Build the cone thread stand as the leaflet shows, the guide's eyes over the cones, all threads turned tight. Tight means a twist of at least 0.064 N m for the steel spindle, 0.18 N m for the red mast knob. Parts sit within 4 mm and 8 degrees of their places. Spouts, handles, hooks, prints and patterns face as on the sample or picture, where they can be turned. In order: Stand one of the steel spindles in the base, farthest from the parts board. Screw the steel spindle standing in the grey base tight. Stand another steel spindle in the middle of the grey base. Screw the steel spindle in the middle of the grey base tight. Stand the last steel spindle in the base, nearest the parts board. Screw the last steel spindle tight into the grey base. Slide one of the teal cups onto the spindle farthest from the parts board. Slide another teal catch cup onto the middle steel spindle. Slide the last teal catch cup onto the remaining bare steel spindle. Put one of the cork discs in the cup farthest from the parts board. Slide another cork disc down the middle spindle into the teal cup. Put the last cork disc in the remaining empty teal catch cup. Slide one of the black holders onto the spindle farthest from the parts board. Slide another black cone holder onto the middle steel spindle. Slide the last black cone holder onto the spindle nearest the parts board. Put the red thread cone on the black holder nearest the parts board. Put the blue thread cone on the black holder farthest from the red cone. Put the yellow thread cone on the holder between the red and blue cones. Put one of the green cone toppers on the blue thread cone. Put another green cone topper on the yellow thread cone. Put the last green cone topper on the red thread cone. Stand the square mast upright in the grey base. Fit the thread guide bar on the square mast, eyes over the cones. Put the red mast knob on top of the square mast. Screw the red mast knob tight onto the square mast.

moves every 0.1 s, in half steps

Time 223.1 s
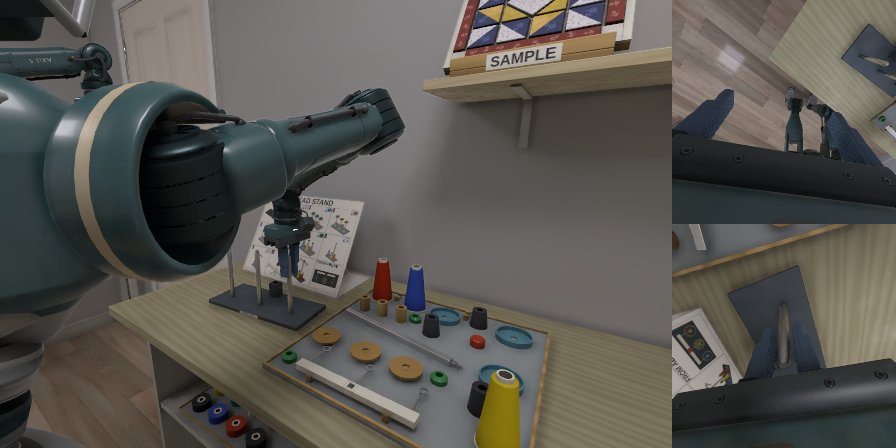C513 R471576437500600500440500420022e513490383 L353501462500600500598500480110e313466403

R500500500500452500500
R500500500500406500500
R500500500501390498500e503508500
R500500500501390498500
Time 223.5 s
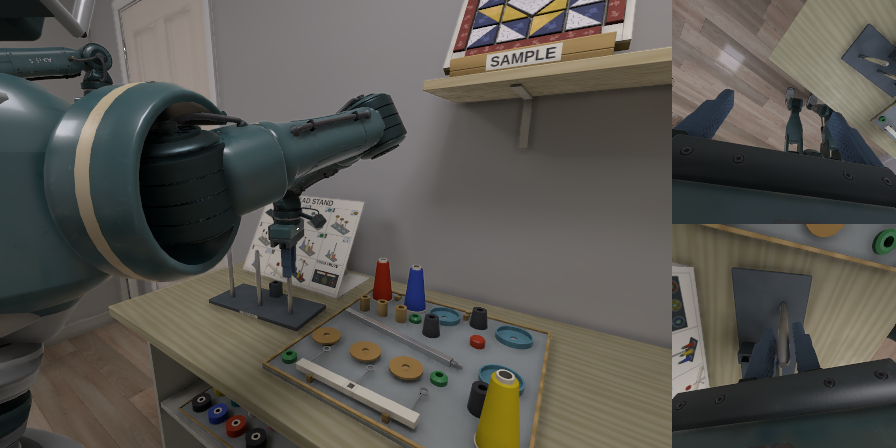C513 R471576437500600500490500401022e514492382 L353501462500600500598500480110e313466403

R500498500501388498500
R500500500501388498500
R500500500501388498500
R500500500501388498500e504508498
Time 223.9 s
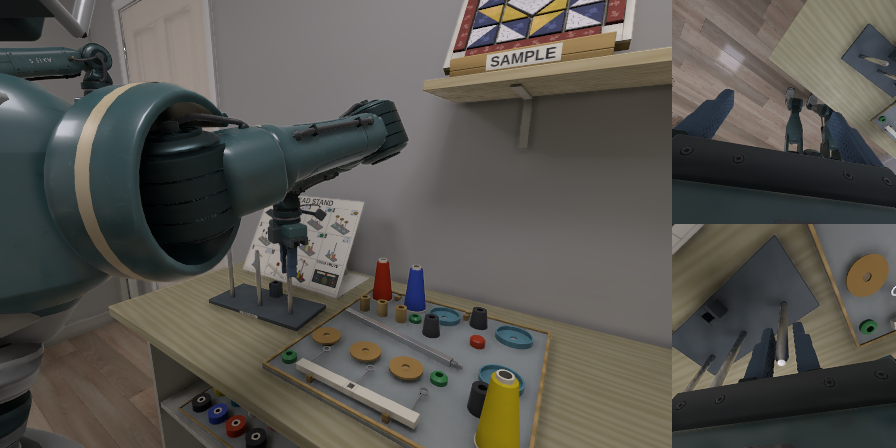C513 R470576437500600500567500425022e515494382 L353501462500600500598500480110e313466403

R500500500500388500500
R500500500500388500500
R502500501503388500500e504508498
R500500500503388500500
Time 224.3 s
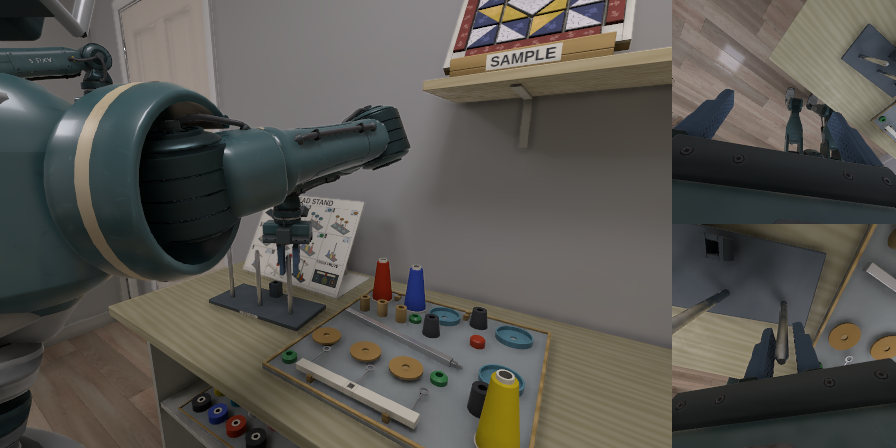C513 R471576437500600500600500499022e516496382 L353501462500600500598500480110e313466403

R500500500501388498500
R500500500501388498500e500504500
R500500500500388500500
R500500500500388500500
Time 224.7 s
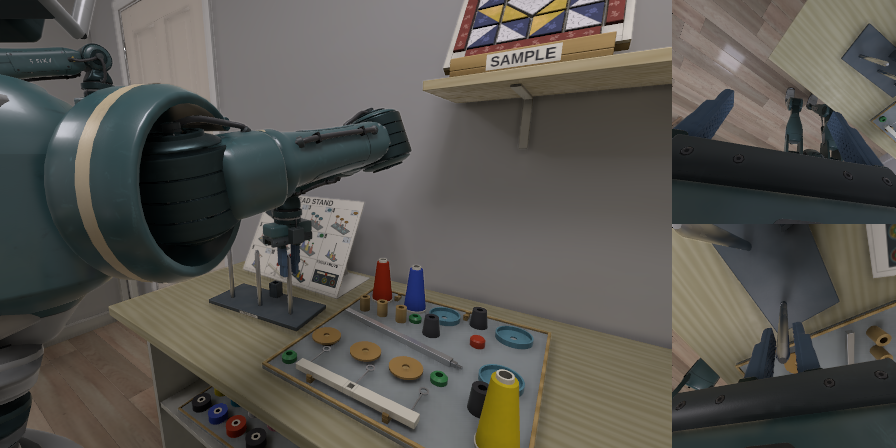C513 R470576437500600500568500574022e516497382 L353501462500600500598500480110e313466403

R500500500501388498500
R500500500501388498500
R500500500501388498500e500500500
R500500500500388500500
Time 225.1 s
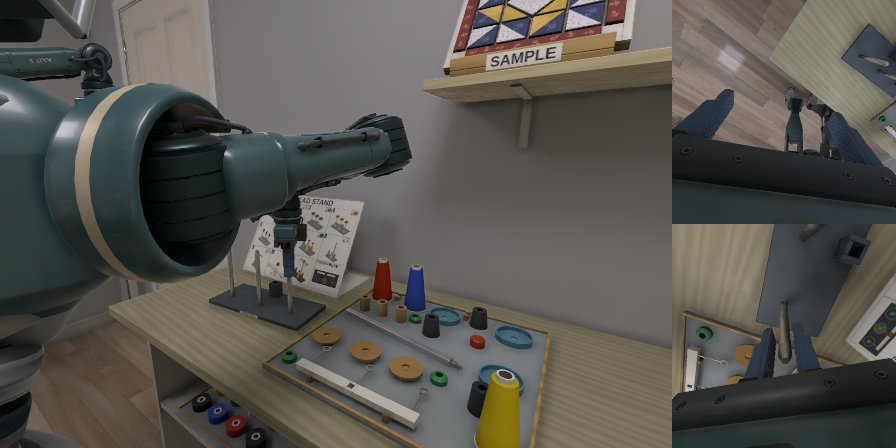C513 R471576437500600500491500600022e516499381 L353501462500600500598500480110e313466403

R500500500500388500500
R500500500501388498500
R500500500503388500500
R500500500501388498500e501500498
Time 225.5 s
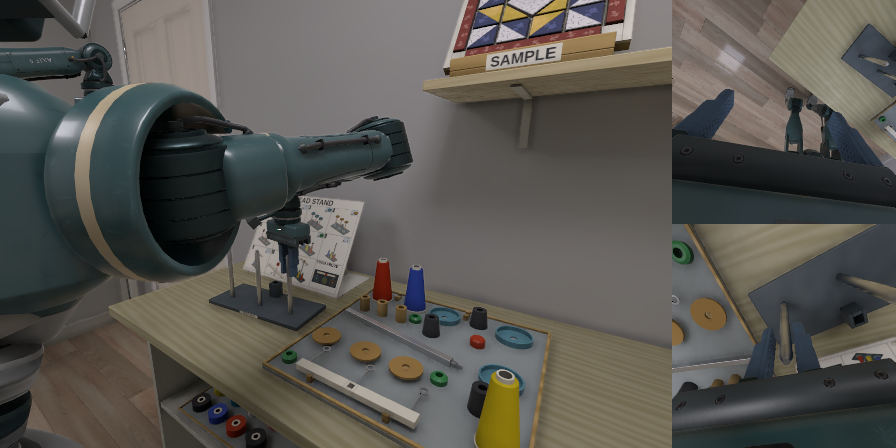C513 R470576437500600500420500560022e517501381 L353501462500600500598500480110e313466403

R500500500501388498500
R499500502501388498500
R500502500500388500500
R500500500500396500500
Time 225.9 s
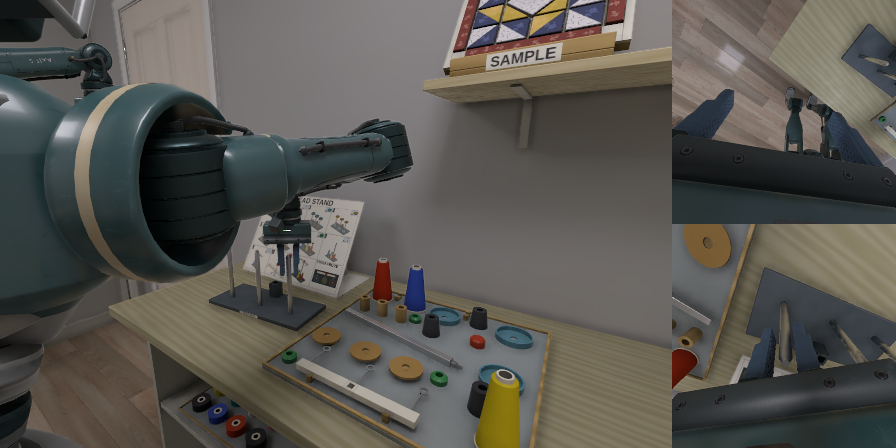C513 R470576437500600500402500482022e517502381 L353501462500600500598500480110e313466403

R501500498500434500500e500498500
R500500500501476498500
hold
R500500500500500500478
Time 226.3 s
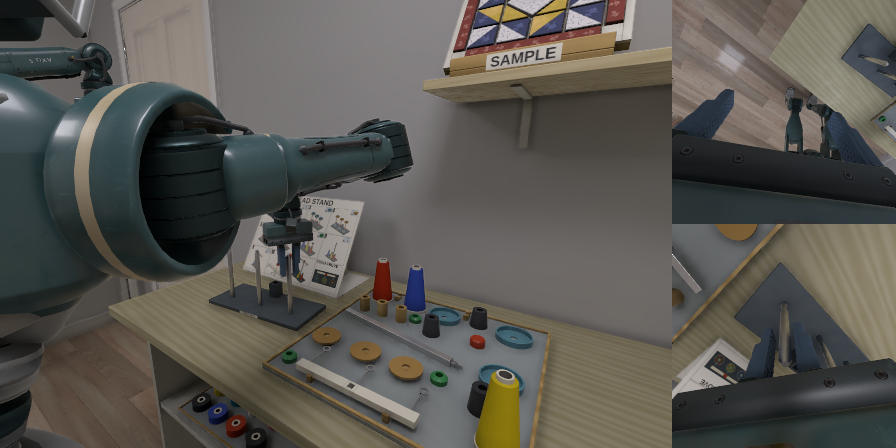C513 R470576437500600500411500454022e517501381 L353501462500600500598500480110e313466403

hold
hold
hold
R502500501500508500500
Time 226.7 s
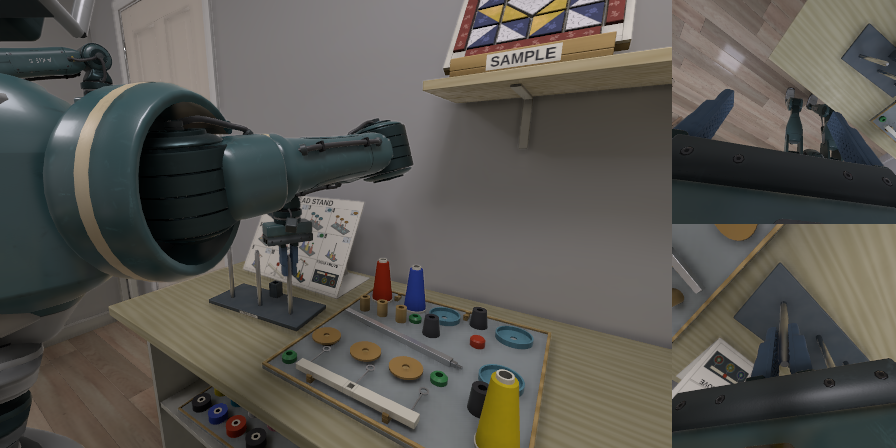C513 R470576437500600500411500454012e517501381 L353501462500600500598500480110e313466403

R502500501499546502500
R502500501499588502500
R502500501499610502500
R503500500499614502500e500494500
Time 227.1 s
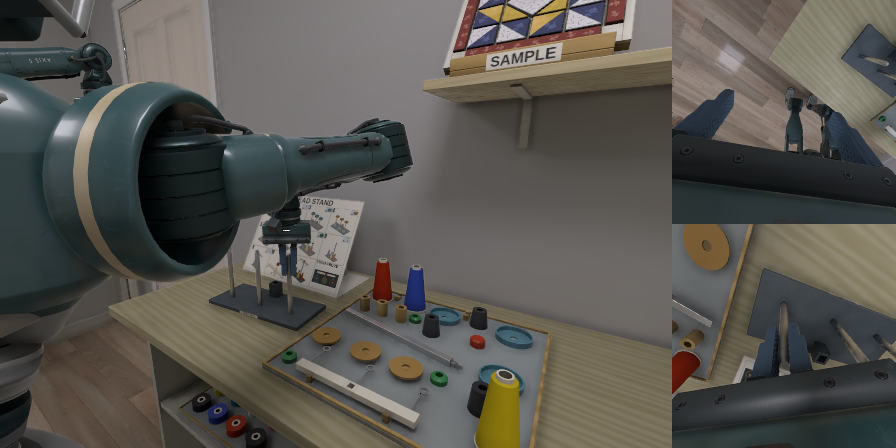C513 R470576437500600501400500506012e517501381 L353501462500600500598500480110e313466403

R503500500497614503500
R503500500497614503500
R503500500499614504500e500490497
R504500501499614504500
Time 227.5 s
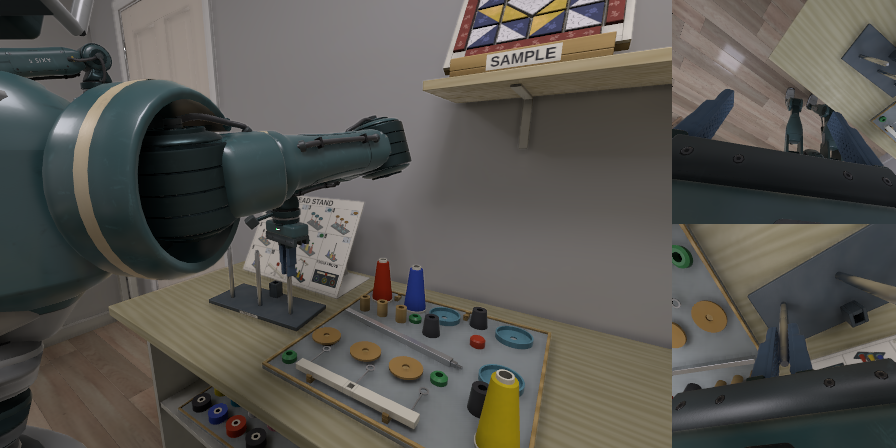C513 R470576437500600500437500578012e516499382 L353501463500600500598500480110e313466403

R504500501500614503500
R506502500500614503500
R506502500500614503500
R504502498499614502500
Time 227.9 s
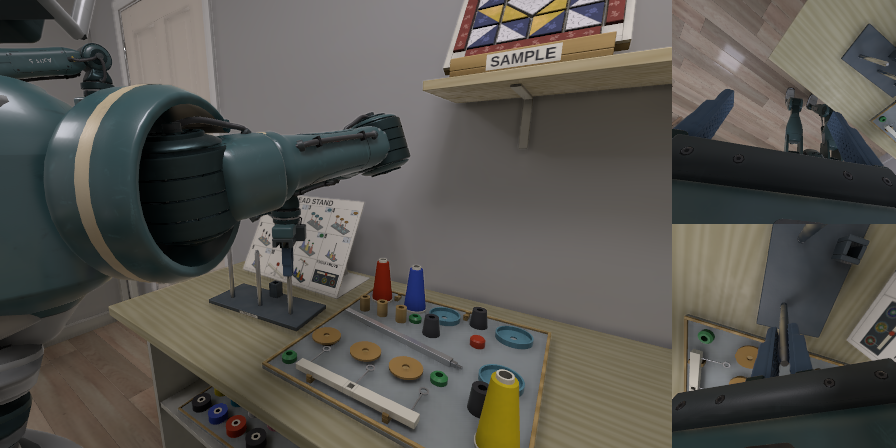C513 R470576438500600500515500599012e516499382 L353501463500600500598500480110e313466403

R505502497499614502500e503492497
R505502497499614502500
R505502497499614502500
R504502495499614502500e500490497
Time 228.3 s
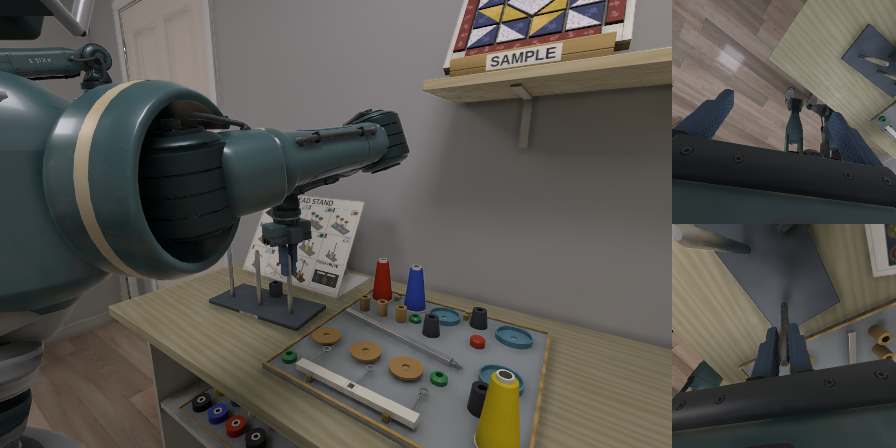C513 R470576438500600500583500556012e516497382 L353501463500600500598500480110e313466403

R504502495499614502500
R504502495499614502500
R502502494499614502500
R502502494497612503500
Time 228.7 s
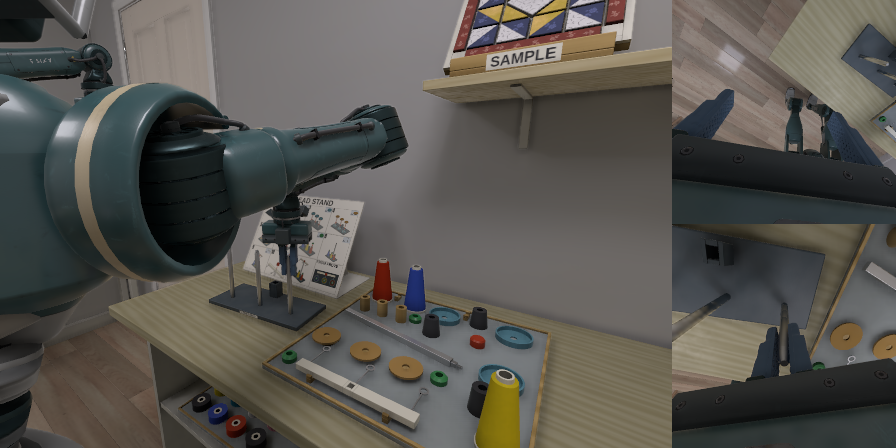C513 R470576438501600500597499476012e515495382 L353501463500600500598500480110e313466403

R501502496499612504500e498488499
R500502494499614504500
R500502494499614504500
R498502496499614504500
